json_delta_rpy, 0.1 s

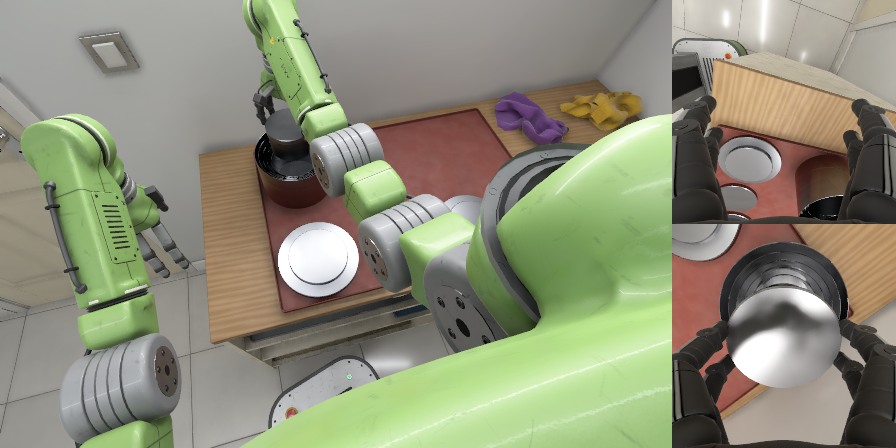R 667 -232 233, 0 1 -100, 84 55 0, 102, tips 20 -59 147, 18 59 147, -18 58 147, -18 -59 147. L 515 121 219, 0 0 -100, 100 0 0, 126, tips 18 74 147, 18 -74 147, -18 -74 147, -18 74 147. Base. Head -30 60. Camera 94 -34 778, 43 -25 -87, -50 -87 0

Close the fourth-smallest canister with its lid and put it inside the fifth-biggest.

{"right": {"position": {"x": -0.3, "y": 0.4, "z": -1.9}, "rotation": {"roll": -0.3, "pitch": -0.1, "yaw": 0.0}, "grip": 0.69}}
